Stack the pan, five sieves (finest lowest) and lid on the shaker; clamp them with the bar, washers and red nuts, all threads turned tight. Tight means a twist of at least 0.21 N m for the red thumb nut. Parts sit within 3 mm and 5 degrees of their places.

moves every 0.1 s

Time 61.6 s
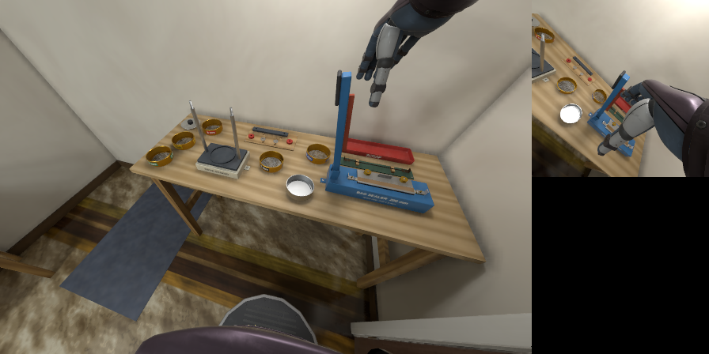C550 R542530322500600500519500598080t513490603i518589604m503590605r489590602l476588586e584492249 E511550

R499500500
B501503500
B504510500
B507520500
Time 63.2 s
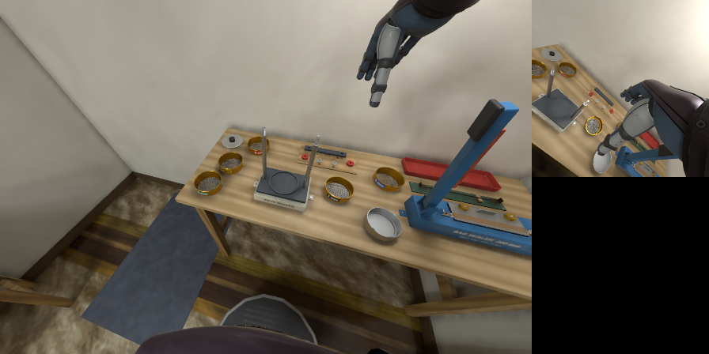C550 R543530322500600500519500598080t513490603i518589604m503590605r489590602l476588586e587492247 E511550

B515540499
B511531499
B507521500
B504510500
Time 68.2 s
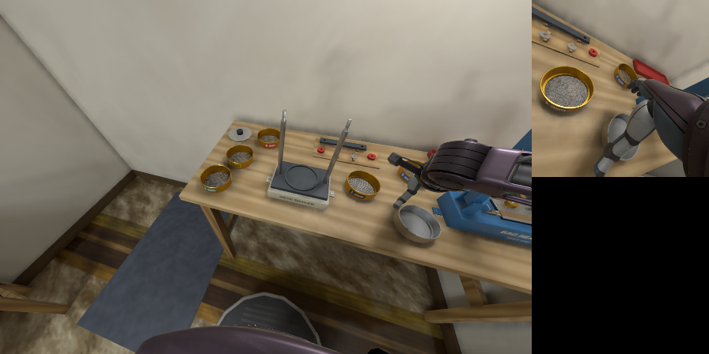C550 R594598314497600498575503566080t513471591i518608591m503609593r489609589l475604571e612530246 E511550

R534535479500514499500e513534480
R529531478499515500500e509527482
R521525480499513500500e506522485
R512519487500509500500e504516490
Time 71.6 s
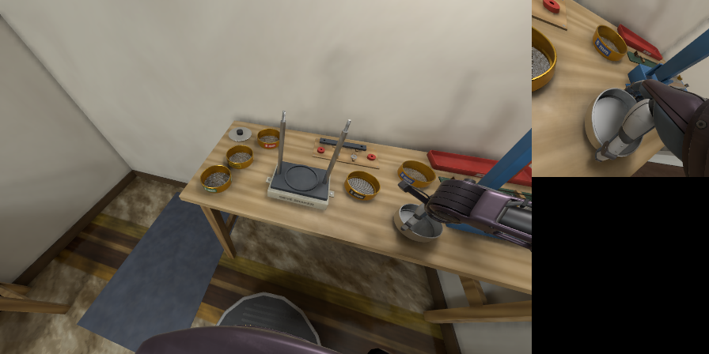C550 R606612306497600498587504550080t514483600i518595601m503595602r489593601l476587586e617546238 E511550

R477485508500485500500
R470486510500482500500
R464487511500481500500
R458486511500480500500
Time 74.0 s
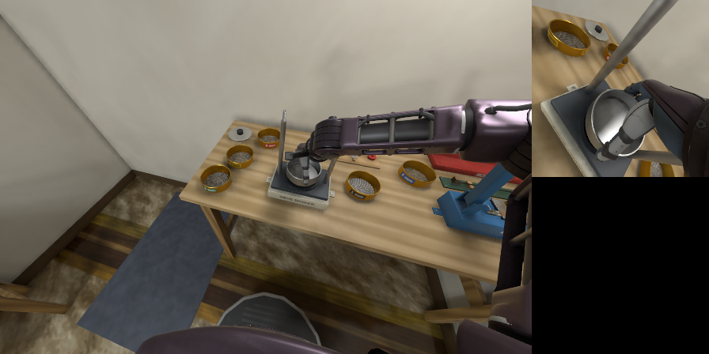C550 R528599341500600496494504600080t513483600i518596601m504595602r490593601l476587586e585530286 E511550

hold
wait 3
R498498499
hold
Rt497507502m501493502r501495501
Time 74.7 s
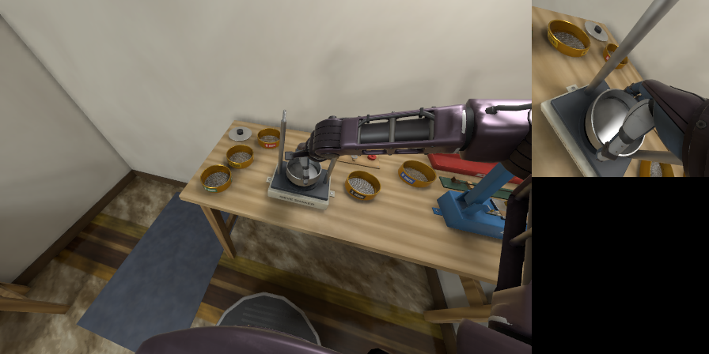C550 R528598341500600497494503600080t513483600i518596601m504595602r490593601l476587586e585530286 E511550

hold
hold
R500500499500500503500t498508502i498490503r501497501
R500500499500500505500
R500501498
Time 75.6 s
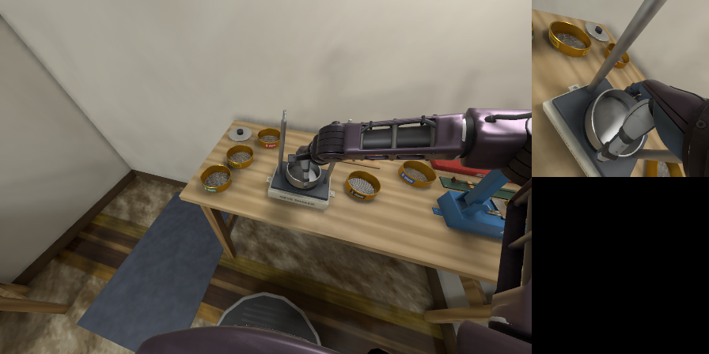C550 R528601340496600497494503600080t513483600i517595601m504595603r490593601l476587586e587533285 E511550

R499505500
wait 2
R499500499
Rr501495502
hold
Rt499504501i499495502m500497501r501498501
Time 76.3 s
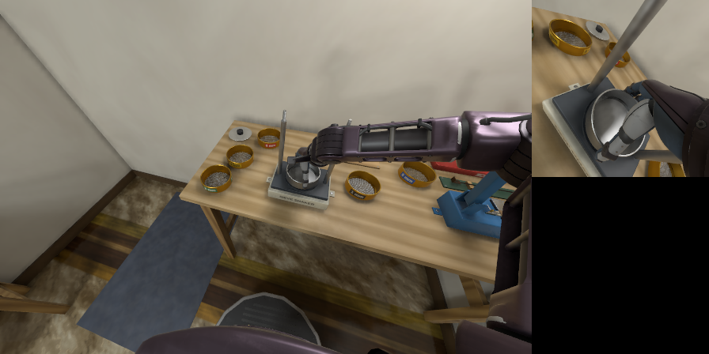C550 R528602341496600497494503600080t513482600i518595601m503595603r490593601l476587586e587534286 E511550

R499499500t500501500i500500501m500500501r500500499
R499498500t500498499i500502499m500502499r500502498l500502499
Rt500496498i500503498m500504497r500504497l500505497
R499495499t503492494i500508492m500511491r500510494l499511491
R499490499t502488489i500513488m500511491r500513491l499513488
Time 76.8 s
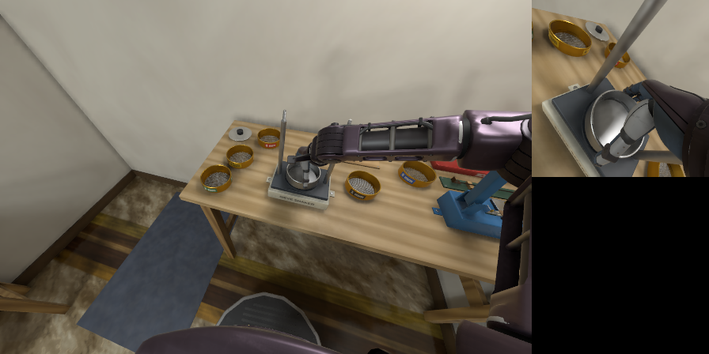C550 R528602341496600497494503600080t514477597i518600599m503601599r490598597l476593582e587533286 E511550

R499485496t498493493m500508493r500511492l499510490
R499486490t497497497i500504497
R499489479500498500500i500499501l499505495
R501492467500497500500l499503497e513489485
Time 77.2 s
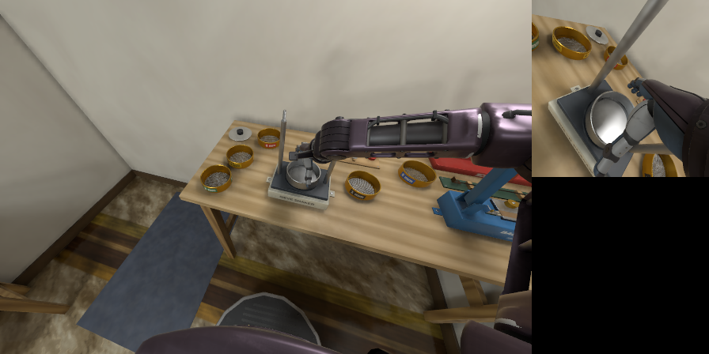C550 R528597337496600497493503600080t512470591i518609591m503609592r490609589l475601575e589530283 E511550

R505494457500496499500l499503497
R509496451500495499500
R517499453500493499500
R527502461499491499500
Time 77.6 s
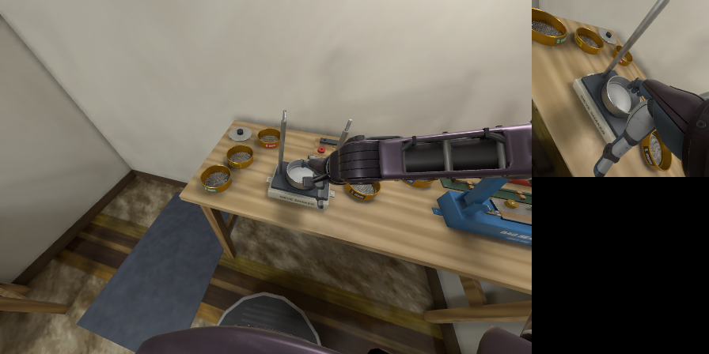C550 R533595319497600497486502599080t512470591i518608591m503609592r490609589l474604572e598528273 E511550

R537506473499491498500
R545508483499493498500
R549511495500495499500
R548513509500498499500e521523463
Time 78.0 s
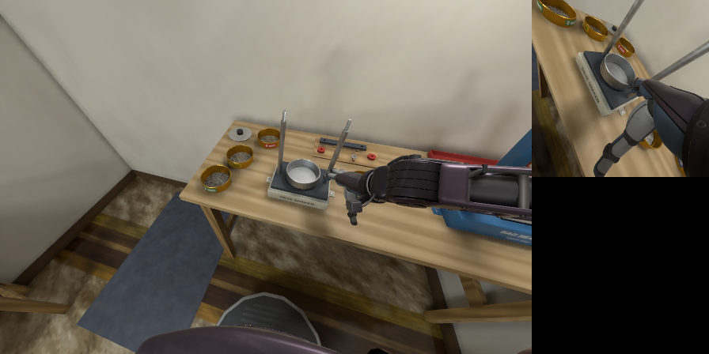C550 R550598311499600497476503597080t512470591i518608591m503609592r490609589l474604572e611535255 E511550

R545514521e512523479
R540514530e504515495
R537513536500501499500e499508506
R533514539e495504515
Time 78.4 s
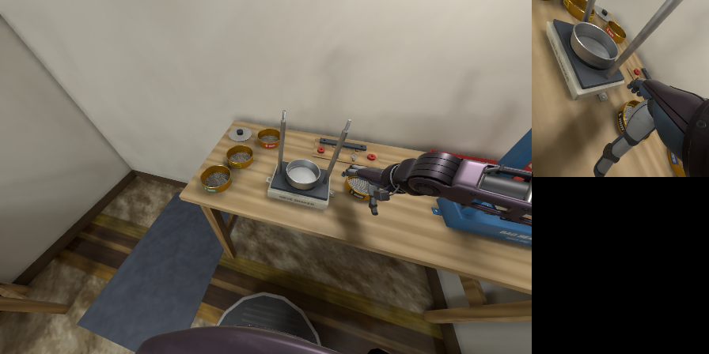C550 R567604322499600496476504597080t512470591i518608591m503609592r490609589l474604572e614541250 E511550

R529514537
R525514534
R519513527501500499500
R511512517
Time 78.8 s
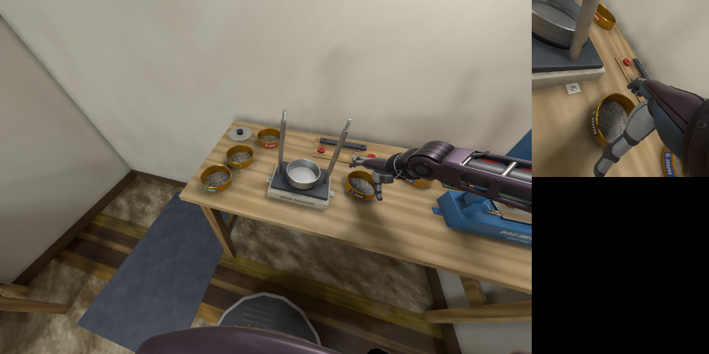C550 R578610336500600496476504597080t512470591i518608591m503609592r490609589l474604572e611543258 E511550

R505509508
hold
R499501499500501499500
hold
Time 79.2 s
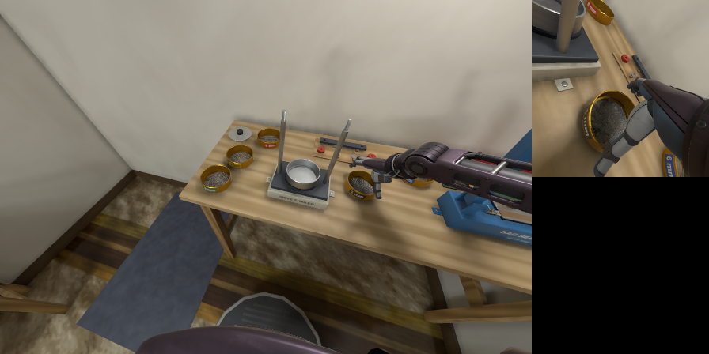C550 R580612338500600497477503597080t512470591i518608591m503609592r490609589l474604572e610544259 E511550

hold
R499505500t500504503i500496504m500495504r500495504l502496505
R499509500t500505504
R499508499i500495504m500495504r500495504l501496505
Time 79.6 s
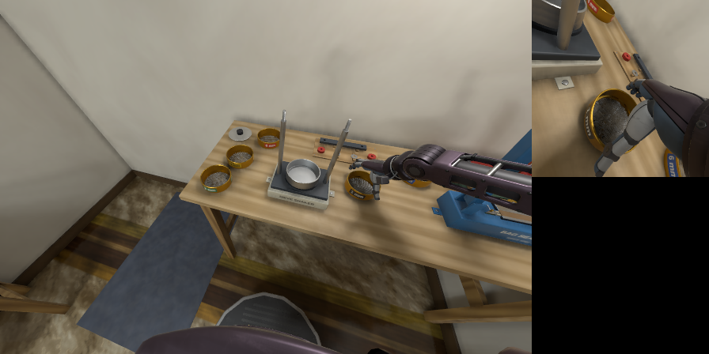C550 R580614338501600496477504597080t512473593i518605594m503605595r490605592l476601575e610545260 E511550

Ri500495504m500496504r500496503l501497503
Rt500501501m500497502
Rt500502501m500498501
Rt500503502
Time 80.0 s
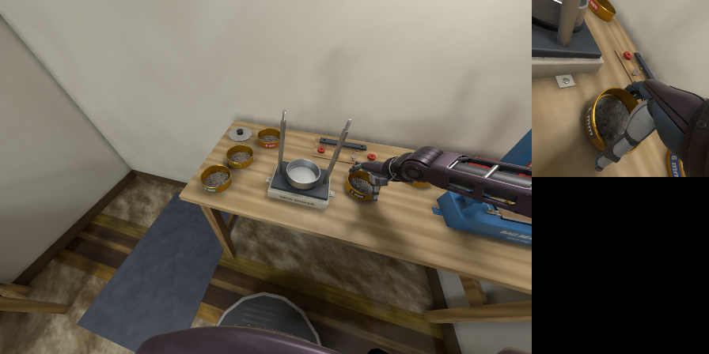C550 R580615338501600496477504597080t513477596i518601598m503601598r490601595l477598578e610545260 E511550

Ri500494502m500497501r500492505l500493505
R499500500t500503502i500492504m500495503r500495503l500495504
Rt500505503i500496503r500495503l500496503
Ri500502499m500496503r500495503l500495504
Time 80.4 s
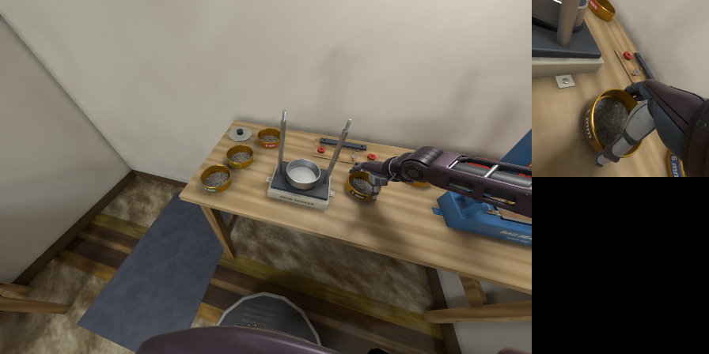C550 R580615338501600497477503597080t512479598i518597600m503596601r490595599l477592583e610545260 E511550

Rt501500500m500496503
Rt500498499m500495503r500495502l500495503
Rt500504501i500495502m500500499r500499500l500499501
Rt499511504i500492504m500500499
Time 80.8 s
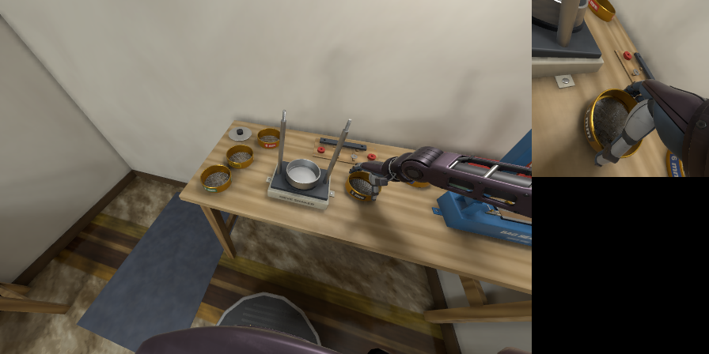C550 R580615338501600497477504597080t513480598i518595600m503595602r490592601l476587586e610545260 E511550

Rt499516506i500490504m500498499
Rm500495500r500498501
Rt499511503m500495501
R499500500
R498494499r501496501
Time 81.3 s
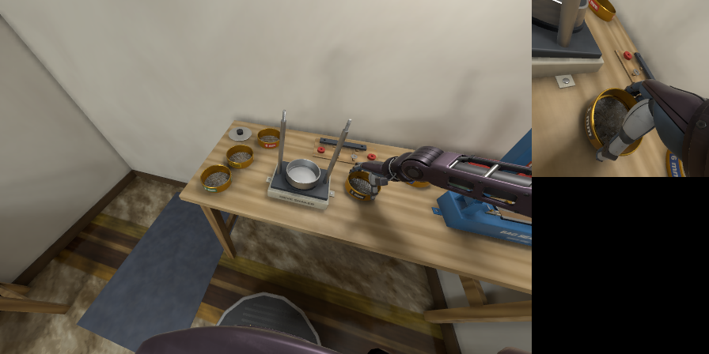C550 R580615338501600496477504597080t513484600i518595600m503596602r489593601l476588586e610545260 E511550

R496486497
R490477490
R482471481e505486485
R474467472
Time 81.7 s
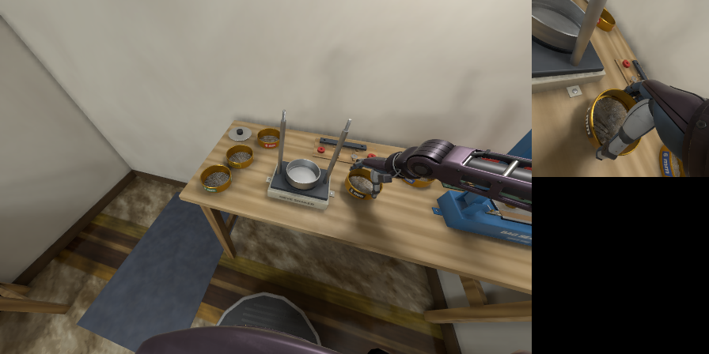C550 R575606333501600497477503597080t513485600i518595601m503596602r490593601l476588586e611542256 E511550

R469466467t498508502m501494501
R465467465
R462468465
R458471467
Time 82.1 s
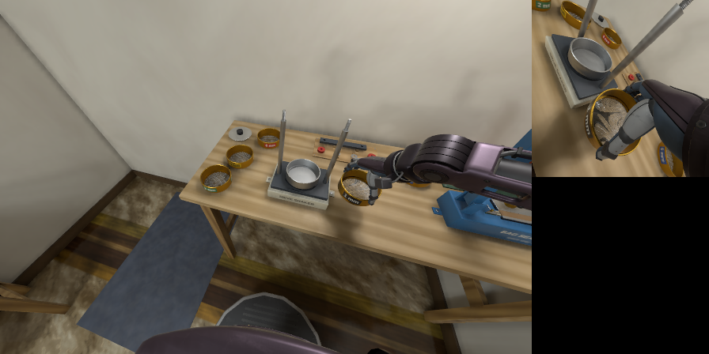C550 R561593319501600497477503597080t513484600i518595601m504596602r490593601l476588586e613537250 E511550

R454475470e492480508
R449482480t497508502i498492503m500494502
R445488492
R445494510
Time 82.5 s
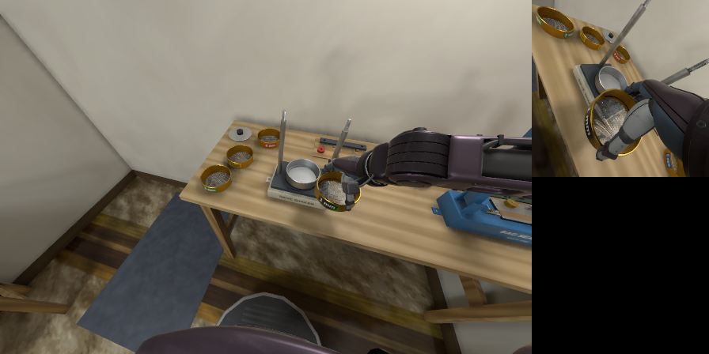C550 R541586313501600497477504597080t513484600i518595601m503596602r490593601l476588586e607529259 E511550

R451496525e462484548
R462498540500502500500e463490543
R475500548500505500500e466497536
R489505550501510501500e474504528
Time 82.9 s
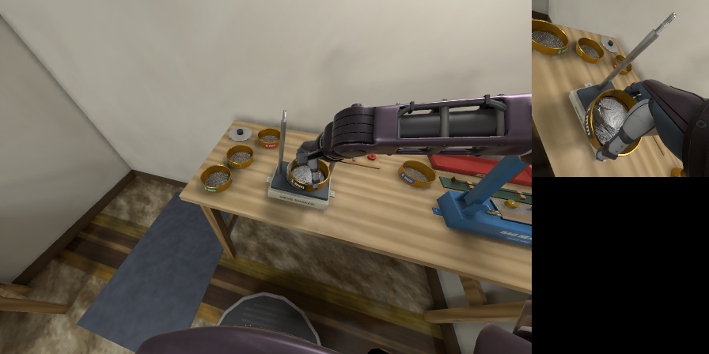C550 R527586329501600496482504598080t512484600i518595601m503596602r490593601l476588586e592524277 E511550

R499510545501512501500e481508521
R504512531501510500500
R504512517501506500500t497507502i499492503m501494501
R502508506
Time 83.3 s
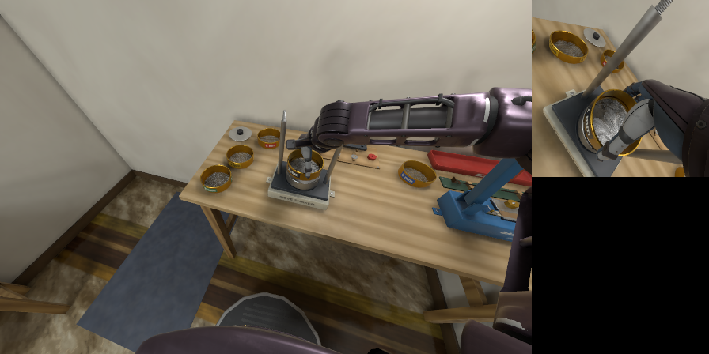C550 R528591340500600496494504600080t512484600i518594601m503595602r490593601l476588586e586528284 E511550

hold
hold
hold
R500498499499500500500
R499498499
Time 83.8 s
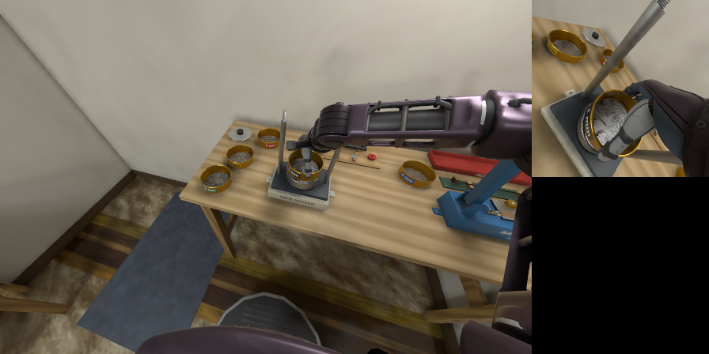C550 R528591340500600496494504600080t511483600i518594601m503595602r490593601l476588586e586528284 E511550

R499499499499500500500
R499502499
R499505499
R499507500
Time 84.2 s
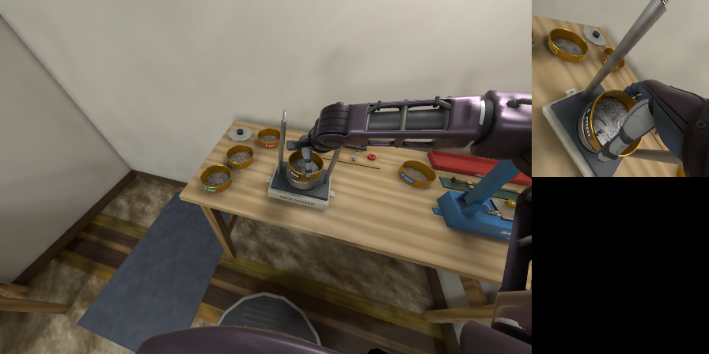C550 R529592340500600495494505600080t511483600i518594601m503595602r490593601l476588586e586529284 E511550

R499507500t499507502i499494502r501496501
R499506500
R498503500
hold
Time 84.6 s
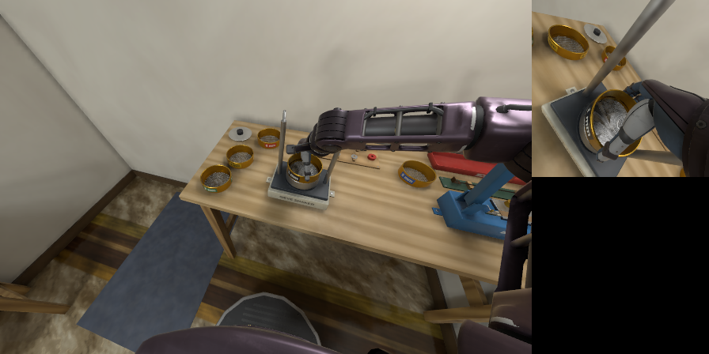C550 R528595341500600495494505600080t512483600i518594601m504595602r490592601l476588586e586530285 E511550

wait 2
Rt499504501i499497501m500497501r501498501
R499499499t499500500i500500501m500500501r500499500
R499498499t500498499i500502499m500502499r500502499l500502498
R499496499t500496498i500503498m500504497r500504497l500504497
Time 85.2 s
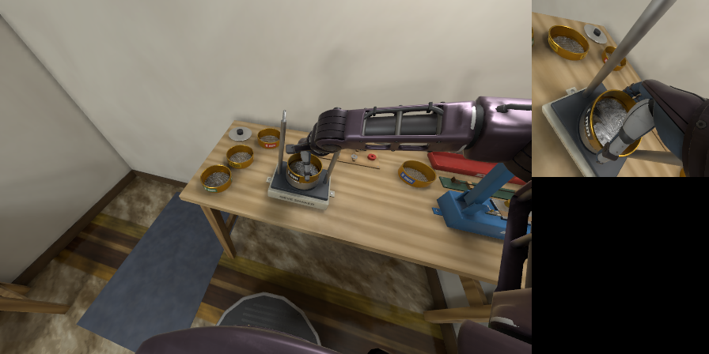C550 R528594341500600495494505600080t512481599i518596601m503597602r489594600l476589585e586530285 E511550

R499491500t501492494i500510492m500510492r500512492l500511491
R499486498t499489490i500512490m500511491r500514490l499512490
R498486492t500492493i500508493m500508494r500511492l499509492
R495487483l498506494
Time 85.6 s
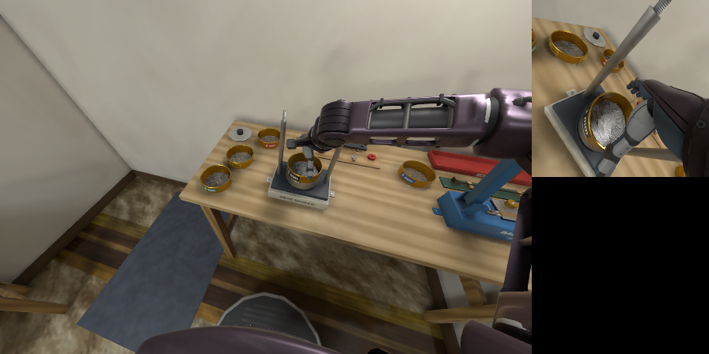C550 R528590339500600495494505600080t512470591i518607591m503608593r489608590l475601574e586528284 E511550

R488490471500499500500t501500499e502488493
R482492461500497500500t501500500e499486494
R473496460500496500500l500501499
R466500466500496500500
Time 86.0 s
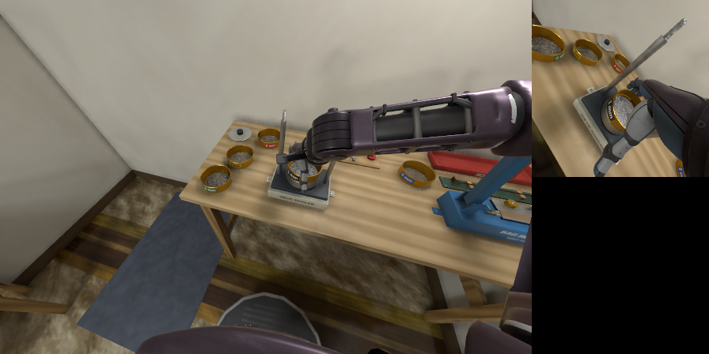C550 R520587325500600496490504599080t513470591i518608591m503608593r489609589l474604572e586523282 E511550

R456505481499495500500
R449509496499494500500
R447512509500493500500e454505526
R447514517501492500500
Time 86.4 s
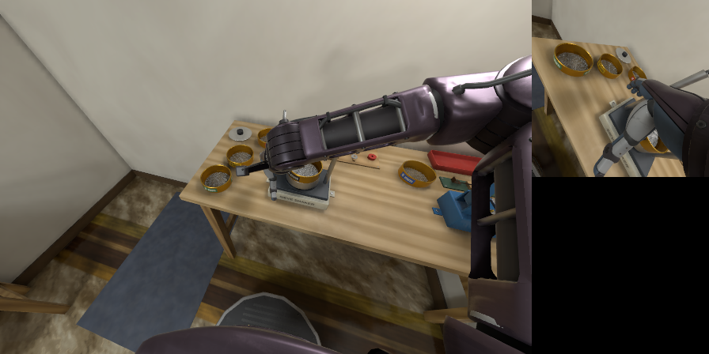C550 R500591324500600496481504598080t513470591i518608591m503608593r489609589l474604571e571524291 E511550

R449516521501491500500
R450517523500489500500
R451519524500488500500e459520515
R451519524501487500500e461527513
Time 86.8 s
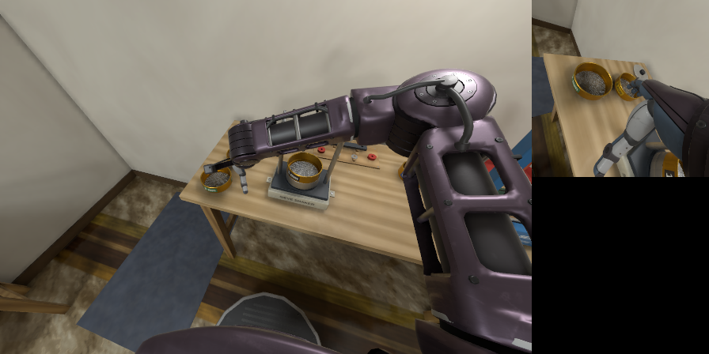C550 R480598333502600495466505594080t513470591i518608591m503608593r489609589l474604571e553531299 E511550

R451519525502488501500e464541512
R453519525502490501500e466550509
R459521523501493500500e464551505
R466522519501494500500
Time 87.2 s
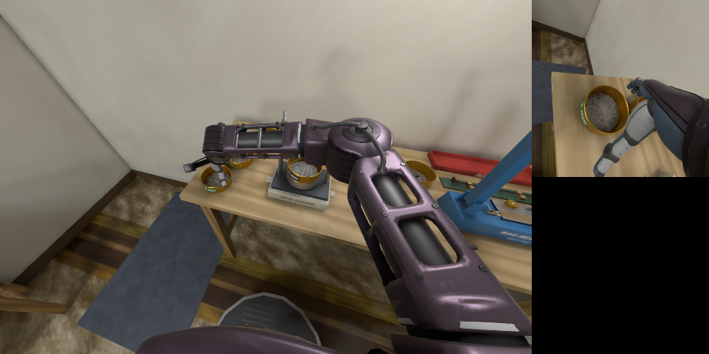C550 R462607343502600496455505589080t513470591i518608591m503608593r489609589l474604571e538549303 E511550

R478520512e477535498
R489517506e490530497
R498510502e499521498
Re500505500
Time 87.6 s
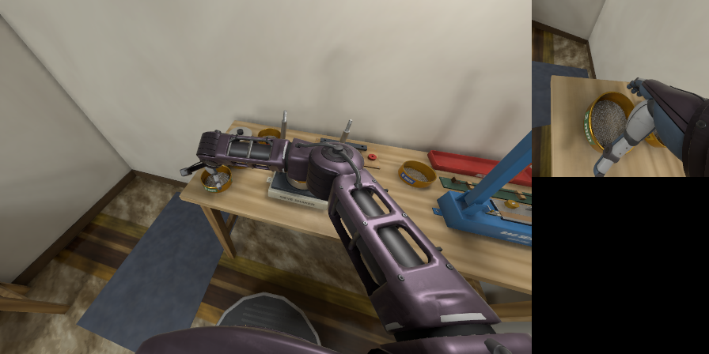C550 R458612345502600497453504588080t513470591i518608591m503608593r489609589l474604571e531560302 E511550

hold
hold
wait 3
R500501499
hold
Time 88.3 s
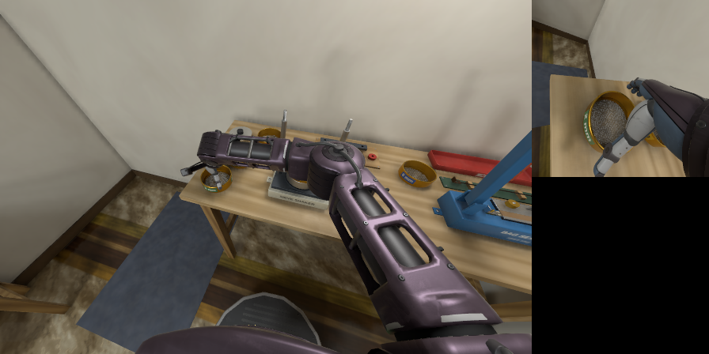C550 R458612345502600497453503588080t513470591i518608591m503608593r489609589l474604571e532560302 E511550

R500500499
hold
hold
R500505500t500505504i500497503m500495504r500495504l502496505
R500510500e501511498
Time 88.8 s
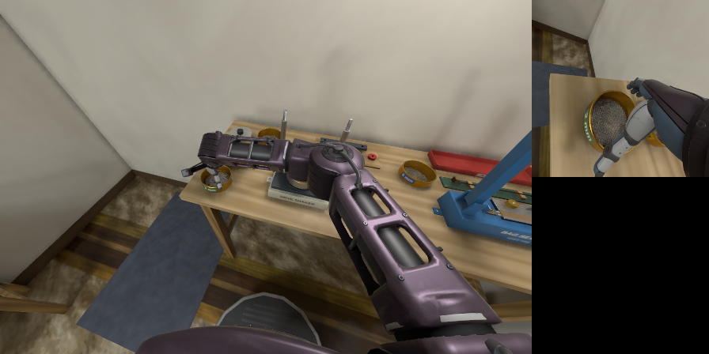C550 R458613346502600497453503588080t513473593i518606593m503606595r489606591l475602574e532560302 E511550

R500508499i500497503m500495504r500495504l501496505e501512498
R500503499i500496504m500496503r500496503l501497503e501505499
Rt500501501i500495504
Rt500502501
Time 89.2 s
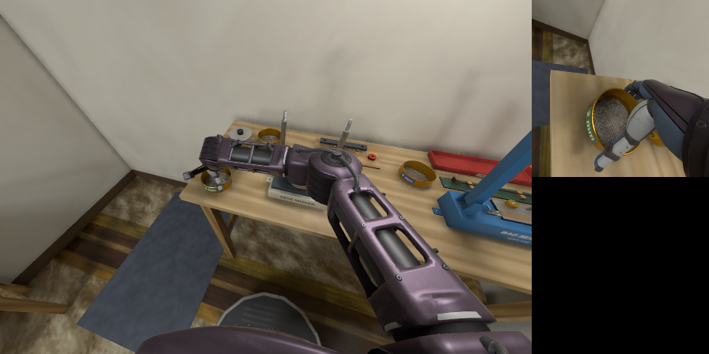C550 R458615345502600497453503588080t513476595i518601597m503601599r489602595l476598578e532563302 E511550

Rt500502501
Rt500503501i500495502m500498501r500492505l500494505
R500501500t500503502i500494503m500495503r500495503l500495504e500505499
Rt500504503i500495503m500495503r500495503l500495503e499508499
Rt500504503i500502499m500495503r500496503l500492505
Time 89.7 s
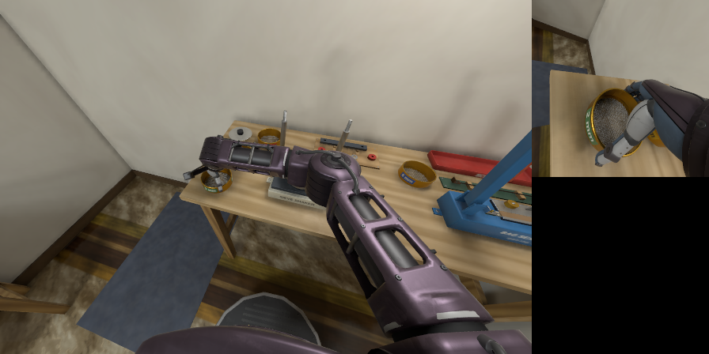C550 R458615346502600497453503588080t513479598i518596600m503597601r490596599l477591584e532565302 E511550

R500500499t500500501m500495503
Rt500499499i499500500m500499500r500496502e501504499
Rt500505502i500496502l499505497
Rt499512504i500493503m500499499
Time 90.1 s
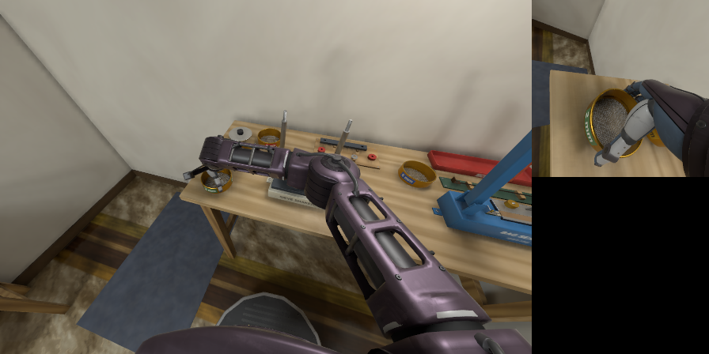C550 R458615346502600497453503588080t513480598i517596600m503595602r490592601l477584588e532566301 E511550

Rt500514505i500492503m500496501r500498501l499504498
Rm500494502r500496501
Rt499509503r500494502
R499499500
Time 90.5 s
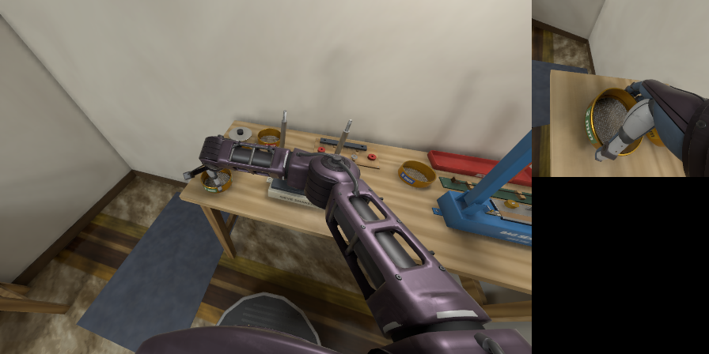C550 R458615346502600497453503588080t514483600i518595600m503595602r489592601l476588586e532566301 E511550

R500492499
R503483498r501495501
R514475493500503500500
R525470487500506500500e528477505
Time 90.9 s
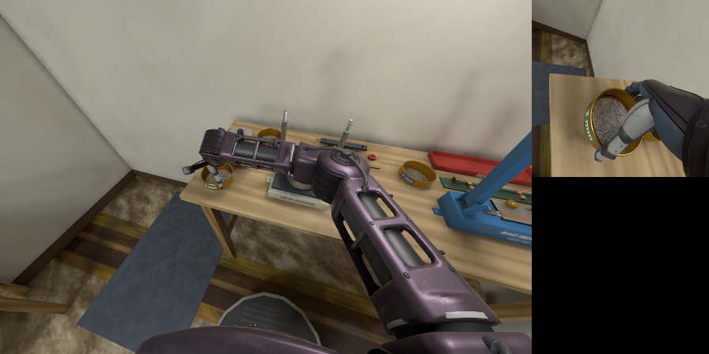C550 R462608344502600497455503589080t514483600i518595600m503595602r489592601l476588586e535563302 E511550

R534468479500512500500t497509503r501496501e536466504
R538466473500516500500
R541467471500517500500e534449497
R543469471500516499500e531438492
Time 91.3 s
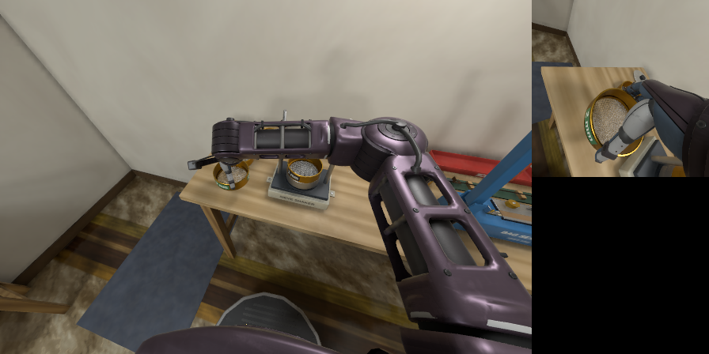C550 R477595334500600498474502597080t513482600i518594601m503595603r489592601l476588586e549548303 E511550

R547473473499513499500e533436485
R549476475499510499500e536444479
R553478480499506500500e539448472
R554480484499504500500e545463470
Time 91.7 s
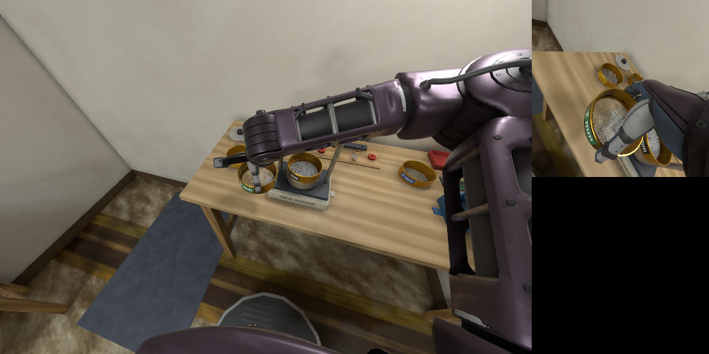C550 R497586325500600497486503599080t513482600i518594601m503595603r489592601l476588586e564525295 E511550

R556483491e550482470
R556486499t498509502i499495502m501495501e551495470
R553489513499502499500
R546493525500503499500
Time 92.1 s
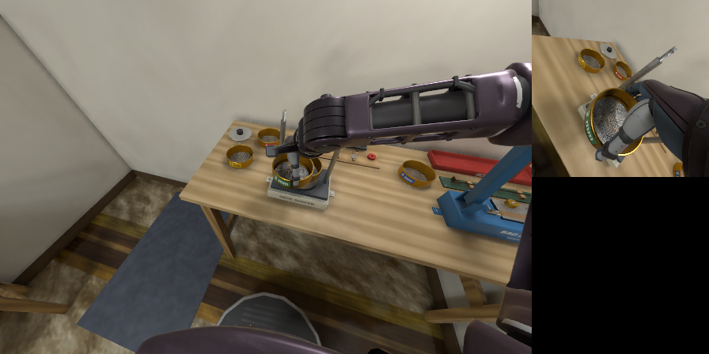C550 R519581327500600496489504599080t513484600i518595600m503595602r489592601l476588586e583521283 E511550

R535499535500504499500
R523505537500504500500t498506501i499493502m500493501r501494502
R513509529500503500500
R506510518500502499500
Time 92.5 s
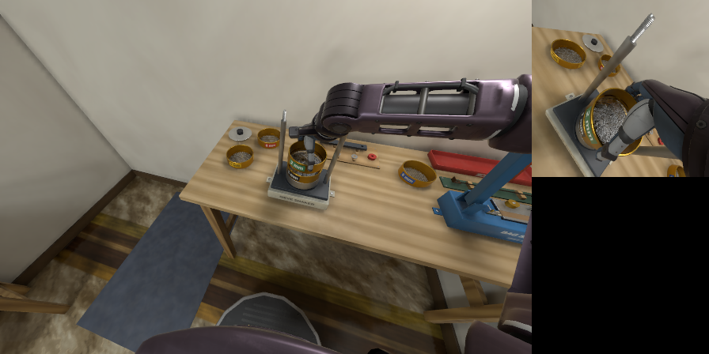C550 R529583339500600496493504600080t514483600i517595600m503595602r489592601l476588586e588525282 E511550

R501506507
R499502501
R498500499501500500500
hold
